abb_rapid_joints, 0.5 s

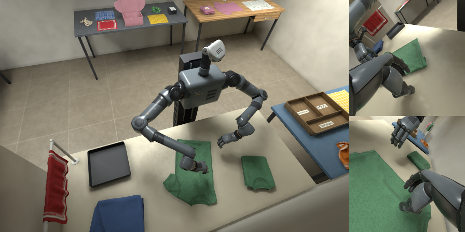R joints 40 73 -52 114 100 -53 -41, 504 -181 109, -1 0 -100, 18 98 -1, 40, tips 16 18 123, 26 75 125, 6 75 124, -15 75 121. L joints 25 59 -40 132 84 -68 -39, 389 81 111, 0 0 -100, 16 99 0, 40, tips 16 -19 124, 26 -75 125, 6 -75 125, -15 -75 121. Torso joints 688. Base. Camera 804 -507 1252, -54 23 -81, 34 94 4
T_ROB_R: MoveAbsJ [40.5,72.8,-51.8,113.6,99.9,-52.7,-41.3], vmax, fine, tool0;
T_ROB_R: g_MoveTo 39.9;
T_ROB_R: Set_thumb [16.4,18.3,123.3];
T_ROB_R: Set_index [26.1,74.7,124.5];
T_ROB_R: Set_middle [5.6,74.8,124.3];
T_ROB_R: Set_ring [-15.1,75.1,120.9];
T_ROB_L: MoveAbsJ [24.6,58.8,-40.4,131.5,83.5,-68.1,-38.7], vmax, fine, tool0;
T_ROB_L: g_MoveTo 40.3;
T_ROB_L: Set_thumb [16.3,-18.5,123.9];
T_ROB_L: Set_index [26.1,-75.4,124.9];
T_ROB_L: Set_middle [5.6,-75.2,124.6];
T_ROB_L: Set_ring [-15.1,-74.9,121.1];
Set_torso [687.7];
Set_base [0.0,0.0,0.0];

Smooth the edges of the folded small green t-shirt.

T_ROB_R: MoveAbsJ [42.1,71.4,-50.4,99.6,106.2,-55.7,-49.8], vmax, fine, tool0;
T_ROB_R: g_MoveTo 39.8;
T_ROB_R: Set_thumb [16.4,18.3,123.6];
T_ROB_R: Set_index [26.2,74.7,124.5];
T_ROB_R: Set_ring [-15.2,74.8,120.8];
T_ROB_L: MoveAbsJ [28.9,47.8,-52.6,135.4,70.5,-69.5,-28.4], vmax, fine, tool0;
T_ROB_L: g_MoveTo 40.0;
T_ROB_L: Set_thumb [16.3,-18.3,123.9];
T_ROB_L: Set_index [26.2,-75.3,124.9];
T_ROB_L: Set_middle [5.6,-74.7,124.6];
T_ROB_L: Set_ring [-15.2,-74.8,121.0];
